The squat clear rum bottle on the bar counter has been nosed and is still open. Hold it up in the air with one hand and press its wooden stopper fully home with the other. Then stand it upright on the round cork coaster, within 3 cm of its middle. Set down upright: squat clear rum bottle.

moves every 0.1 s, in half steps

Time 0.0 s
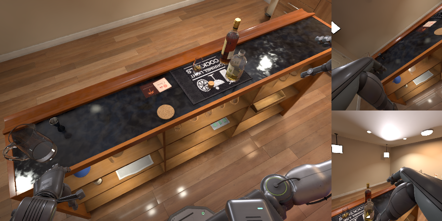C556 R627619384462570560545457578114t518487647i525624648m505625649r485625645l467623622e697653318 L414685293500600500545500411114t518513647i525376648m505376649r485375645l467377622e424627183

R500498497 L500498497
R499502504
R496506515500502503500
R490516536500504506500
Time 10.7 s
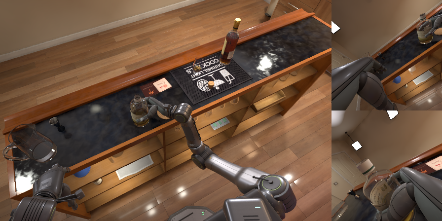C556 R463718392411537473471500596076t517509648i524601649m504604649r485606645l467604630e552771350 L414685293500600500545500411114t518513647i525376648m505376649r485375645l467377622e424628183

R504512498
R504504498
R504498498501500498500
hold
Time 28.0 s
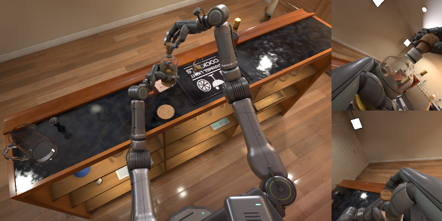C556 R506654445441570460453511588029t518533647i525579649m504580649r485573645l467575630e580676392 L510696445594521529529500404089t517498650i524380650m504402650r485395644l467390629e468731330

R504502498507502495500 Lm501510498r500497500
R500500494512500492500 L500492494
R496498489519500487500 L500492494500500503500
R493496484520500486500 Lr500501500
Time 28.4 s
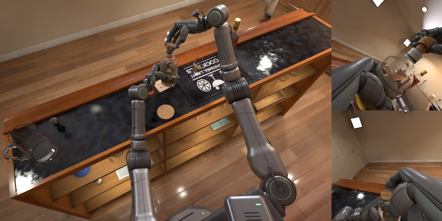C556 R506655446443574464454508588029t518533647i525579649m504580649r485573645l467575630e580677392 L510696446594521529529500404087t518498650i524384650m504402650r485393644l467390629e468730331

R491496482520500486500 Lr500503500
R493496484515500489500t502526492m501488496 L498494493
Lr500498500
hold
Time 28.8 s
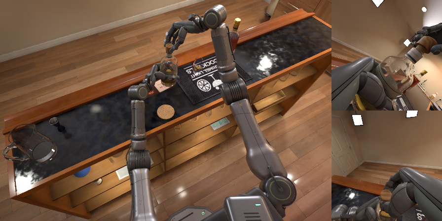C556 R505655444449581472455502589029t518533647i525579649m505579649r485573645l467575630e577677392 L510696445593521529529500404087t518498650i524384650m504402650r485395644l467390629e468730331

hold
R498506490507500495500 Lr500502500
R495512488512500492500 Lr500504500
R493512486512500492500
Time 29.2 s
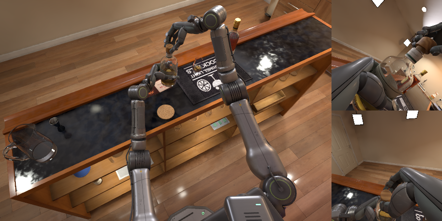C556 R505657444450583474455501589029t518532648i525578649m505579649r485573645l467575630e577678392 L510696445593521529529500404087t518498650i524384650m504402650r485394644l467390629e468731331

Lr500498500l499504501
hold
hold
hold
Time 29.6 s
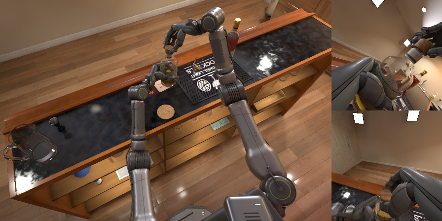C556 R505658444452585477455499589029t518532648i525578649m505579649r485573645l467575630e576680392 L510696445593521529529500404087t517498650i524384650m504402650r485393644l466391629e468731330

Rt495484500i500510500m500511500r501509499l501515500 Lr500502500l500502501
Rt494477499i499509499m500514502r501513502l501516500
Rt495477499i499509499m501517504r501517503l502516500
Rt498487499i500507500m500518502r501517502l503516498 Lr500498500l500504502
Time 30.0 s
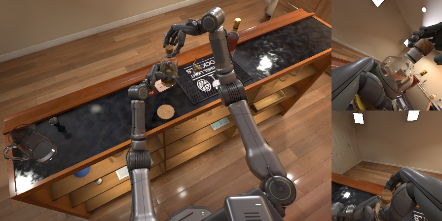C556 R505658444452585477455499589059t513513647i524587648m505593651r486586647l468592630e576680392 L510696445594521529529500404087t518498650i524384650m504402650r485394644l466390629e468731331

Rt500501500i501503501m500518501r500518501l502516497
Rt501507501i501500501m500516500r500518500l500514497
Rm500515499r499518499l499509498 Lt503470501r500502500
Rm500513497r499518498l499507498
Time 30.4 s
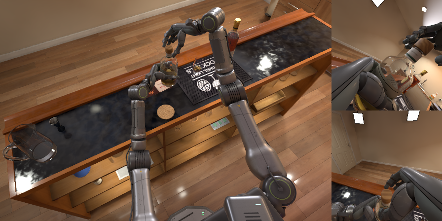C556 R505658444452585477455499589069t513516647i525589649m505615652r486610648l469610627e576680392 L510696445593521529529500404087t518498650i524384650m505402650r485393644l466390629e468730331

Rt500502500m500510497r499516497l499506498
Rl499505498 Lt502471501r500498500l501504501
Rl499504499
hold
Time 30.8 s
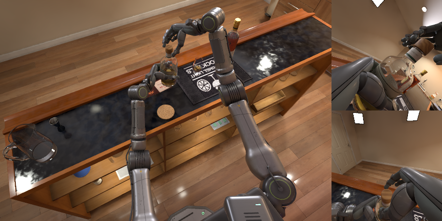C556 R505658444452585477455499589072t513517647i525589649m505625649r485625645l468617625e576680392 L510696445593521529529500404087t519498650i524384651m505402650r485393644l466391629e468730331

Rl500503499 Lt501471501r500502500
Rl499505497
R500486494
R501474493 Lr500498500
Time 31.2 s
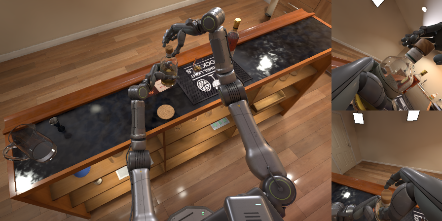C556 R505657444452585476455499589072t513518647i525589649m505625649r485625645l467622623e576679392 L510696445593521529529500404087t518498650i524384651m504402650r485395644l467391629e468730331

R507464485l500499501
R516462475l501498502
R525472464l500499501 Lr500502500
R532482459l500501499
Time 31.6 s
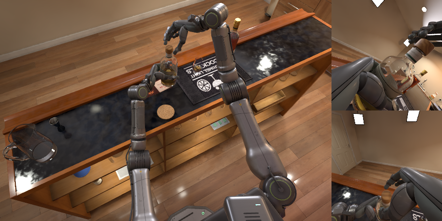C556 R507652441452585477455499589072t513518647i525589649m505625649r485625645l467621623e577676392 L510696445593521529529500404087t518498650i524384651m504402650r485393644l467391629e468730331

R527498465
R517510477 Lr500498500
R505522488
R498530496l499504498
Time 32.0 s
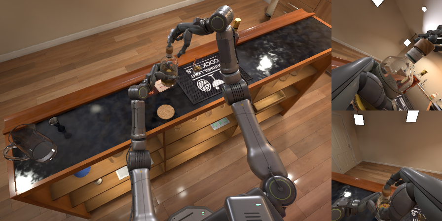C556 R511653437452585477455498589072t513518647i525589649m505625649r485625645l468619625e580680393 L510696445593521529529500404087t517498650i524384651m504402650r485393645l466391629e468731331

R497540497 Lr500502500
R496546499 Lt503465501i501517503m501509498r500504500l501500500
R497546497i498500501 Lr500502500
R497544497i497501501 Lr500498500
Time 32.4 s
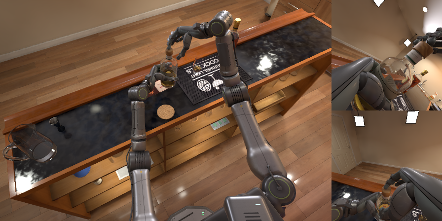C556 R510657438450584479455496589071t513518647i527587648m505625649r485625645l467623622e582685394 L510698446594520529530499404087t510497649i523383650m504402650r485395644l466388628e468732330

R497538497i495500501
R495532496i494500501
R495512493i494500501 Lt511466501r500501500
R496490492
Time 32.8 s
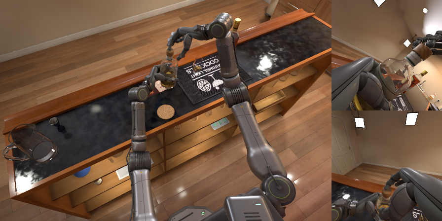C556 R511657438450584480455495589070t513518647i524586649m505625649r485625645l467623622e582686394 L510698445594518529529499404086t506496649i522383650m504402650r485393645l465387627e469733330

R498466490i497503501
R498452490i500505502 Lr500499500
R498460490i504507501
Ri506506500
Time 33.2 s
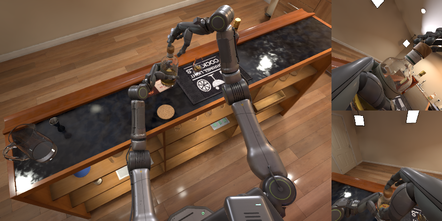C556 R511651437452584477455498589073t513518647i523591651m505625649r485625645l467623622e580678393 L510695445594520529529501404085t512495650i524382650m505402650r485393645l467388628e468730331

Ri503499499 Lt504468500i500519503r500501500
Ri500496499
hold
R501494493t505494501i499509500m500498500r500498500l500499501 Lt503469501r500499500
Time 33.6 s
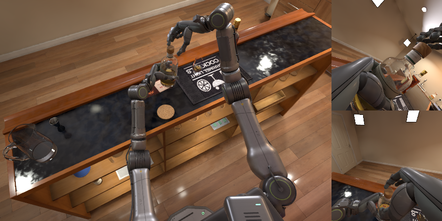C556 R511650438452585476455499589072t513518647i526590649m505625649r485625645l467623622e580677392 L510696446594521529529500404083t512494650i524384650m505402650r485394645l467388628e468730331

R506492492m500495500r500495500l500496502 L500492487
R515490494m500492500r500492500l500494503 L500490479502498501500
R531492503m500490500r500490500l500493503 L500488466i501516503r500501500l501502501
R548496512497500503500m500489500r500489500 L500484453501496498500
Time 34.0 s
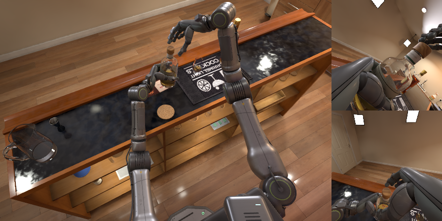C556 R513649438452585477455499589078t518512648i525599650m505616649r485617645l467616626e581676393 L510695443593521530530500405086t511496650i524383650m505401650r485393645l467387627e468733330

R567508526496500505500m500489500r500489500l500496502 L500482438501494498500
R582520536496500507500m500490500r500490500l500495503 L499486423501494498500t503467500i501518503r500499500l501502501
R593534545495500509500t500498500m500501500r500495500l501492503 L496502415501496498500
R595540549495500509500t501510499i500494499m499500500r500495500l501490502 L491522411503500497500
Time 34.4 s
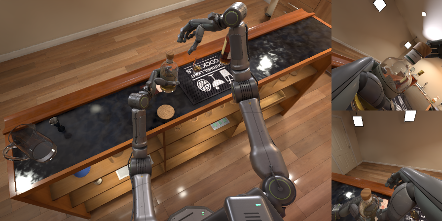C556 R526652444449582475455499589073t518511648i525600650m505605649r485604645l467608629e592679395 L510694432592519534534501406084t512494650i524384650m505401650r485393645l467386627e469743326

R586540547495500509500t500498500i500500499m500498500r500499500l500499500 L488550409503504497500t501469500r500501500l501503501
R574534539495500509500t500499500i500501500m500495500r500497500l499502499 L487570410504506498500
R555526528m500495500l499502499 L487580416503508500500
R538514517m500496500l499501499 L490580426503508500500r500499500l502505502
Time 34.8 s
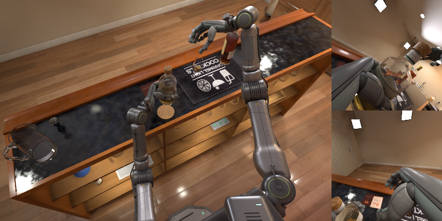C556 R539659452445579472455500589071t518512648i525599649m505602649r485601645l468600632e604684396 L508704418593517533533502406084t512494650i524384650m505401650r485394645l467385627e471760316

R520506507499500502500l500497500 L491572443500508500500
R508500499l499504498 L494562461500506500500
L495546478t500469500r500501500l501503501
L499532489
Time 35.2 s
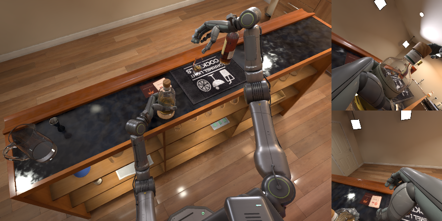C556 R542660453445578471454500589070t518512648i525599649m505600649r485601645l469597632e606684396 L507716410594516530530502405084t511494650i524384650m505401650r485393645l467386627e473770309

L500518494
L501508496r500499500l502505502
hold
hold
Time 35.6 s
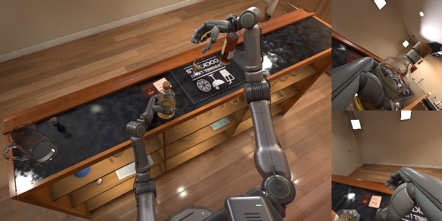C556 R542660453445578471455500589070t518512648i525599649m505600649r485601645l469598632e606684396 L507719410594516530530502405084t511494650i524384650m506401650r485393645l467386627e474772307

Rl499504498 Lt499469500r500501500
Rl499504498
Rl499504498
Rl499505498 Lr500499500
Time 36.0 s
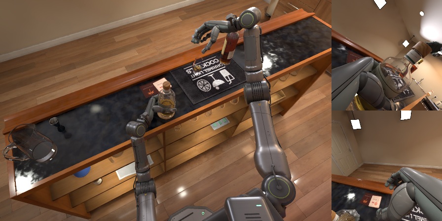C556 R542660453445578471455500589070t518512648i525599649m505600649r485601645l469598632e606684396 L507719410594516530530502405084t511495650i524384650m506401650r485394645l467386627e474772308

Rl499505498
hold
Rl499504498 Lt498469500r500501500
Rl499504498
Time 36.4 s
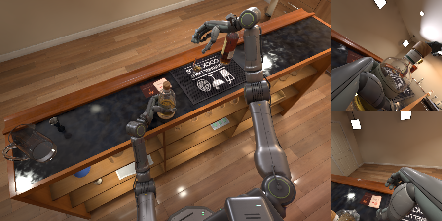C556 R542660453445578471455500589070t518512648i525599649m505600649r485601645l469599632e606684396 L507719410594516530530502405085t511495650i524384650m506401650r485393645l467386627e474771308

Rl499504498
Rl499504498 Lr500499500
Rl499504498
Rl499504498
Rl499504498 L498500496501500498500t498484501i500508502m500505499l501502501
Rl499504498 Lt499500500i500501500m500501500r500501500l499500500
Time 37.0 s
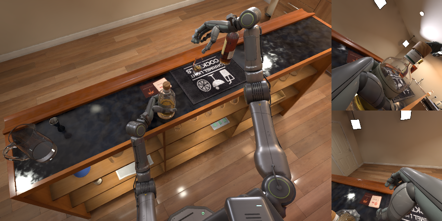C556 R542660453445578471455500589070t518512648i525599649m505600649r485601645l469598632e606684396 L507719410594515530530502405087t511497650i524382650m506401650r485393645l467386627e474772308

Rl499505498 L498498496t500500501i500501500m500499500r500501500l500499500
Lt500499501i500501501r500499500
R498498496 L498498496t500497501i500500501m500499500r500498500l500499500
Li500501501m500499500r500498500
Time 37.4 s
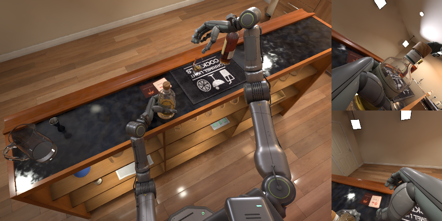C556 R542660453445578471455500589070t518512648i525599649m505600649r485601645l469599632e606684396 L507719410594515529530502404101t511506648i525375648m506399650r485392645l467385626e473772307

L497496497t500495501i500504501m500495499r500495500l500496498
L498494496t503500500i500504501m499488499r500489500l501495497
R498496496 L497494495t506504499i500501500m499486499r500489500l501494497
L497492495t507507499i500499500m499487500r500491500l499493496
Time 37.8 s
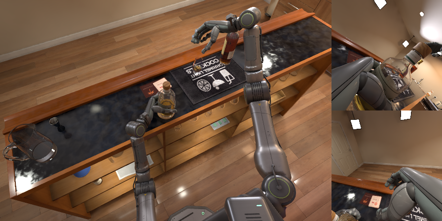C556 R542660453445578471455500589070t518512648i525599649m505600649r485601645l469599632e606684396 L506718410594515530530502405108t516507648i525379649m505385649r485381645l468381624e473772307

L495492496t504507499i501498500m500489500r500493500l498494497
L494490495i501498499m500492500
L488484492t500501500l499498499
L481474489
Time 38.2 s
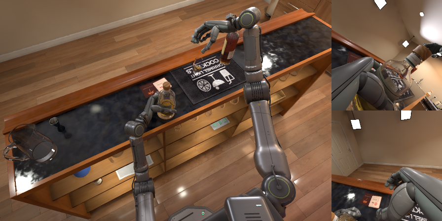C556 R541660454445578471455500589070t518512648i525599649m505600649r485601645l469599632e606684396 L505717410594515529530502404114t518513647i525379649m505376649r485375645l467377622e472771308

L470462485
L460450485i500495498
L450440481i500494498
L442428479i500495498
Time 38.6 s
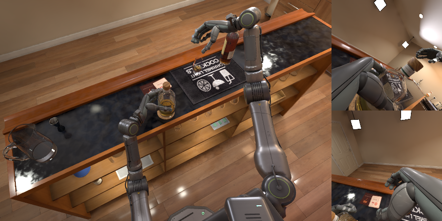C556 R542660453445578472455500589070t518512648i525599649m505600649r485601645l469599632e606684396 L498709408594515530530502405114t518512647i525379649m505376649r485375645l467377622e464767309

L436420477i500496499
L433414477
L436418477t500501500
L440424478
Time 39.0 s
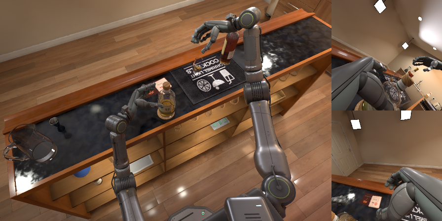C556 R541660453445578471455500589070t518512648i525599649m505600649r485601645l469599632e606684396 L487695404594515530530502405114t518513647i525377649m505376649r485375645l467377622e448758311

L451438480
L465454486
L479472490
hold
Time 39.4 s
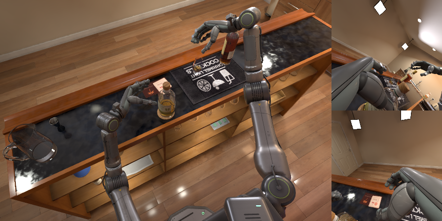C556 R541660453445578471455500589070t518512648i525599649m505600649r485601645l469599632e606684396 L481688402594515530530502405114t518513647i525377649m505376649r485375645l467377622e440751311

L497492495
hold
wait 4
L498500499
hold
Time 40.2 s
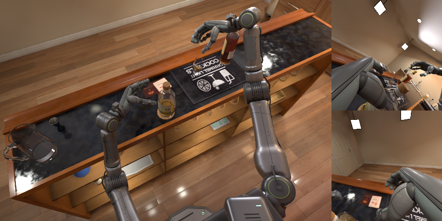C556 R542660453445578471455500589070t518512648i525599649m505600649r485601645l469599632e606684396 L481687402594515530530502405114t518513647i525377649m505376649r485375645l467377622e439750310

hold
hold
hold
hold
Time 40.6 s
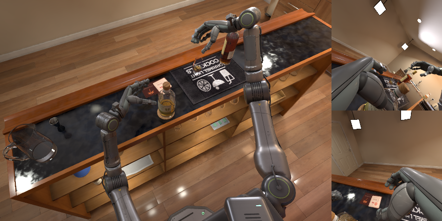C556 R542660453445578471455500589070t518512648i525599649m505600649r485601645l469599632e606684396 L481688403594515530530502405114t518513647i525377649m505376649r485375645l467377622e439750310

hold
hold
hold
hold
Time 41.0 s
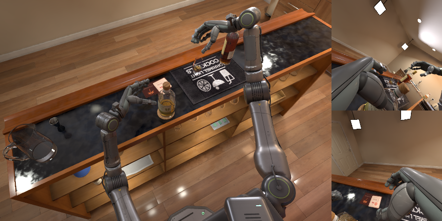C556 R542660453445578471455500589070t518512648i525599649m505600649r485601645l469599632e606684396 L481688403594515530530502405114t518513647i525377649m505376649r485375645l467377622e439750310

L498498496
done
